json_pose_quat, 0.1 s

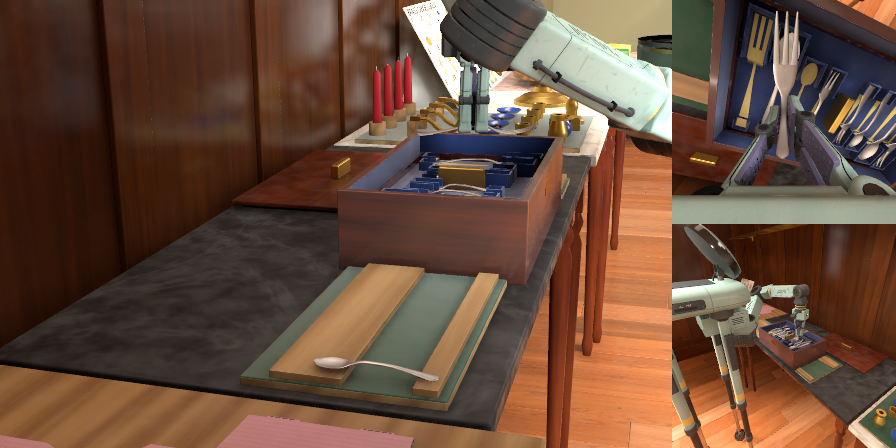R 532 -100 931, 0 1 -100, -32 95 1, 8. Base. Camera 265 1359 1197, 31 -91 -28, -95 -31 -2
{"arm": {"position": [0.532, -0.100, 0.931], "rotation": [0.001, 0.162, -0.987, -0.004], "gripper": 0.008}, "base": [0.000, 0.000, 0.000]}

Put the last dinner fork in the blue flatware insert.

{"arm": {"position": [0.533, -0.147, 0.917], "rotation": [0.001, 0.049, -0.999, 0.000], "gripper": 0.000}}
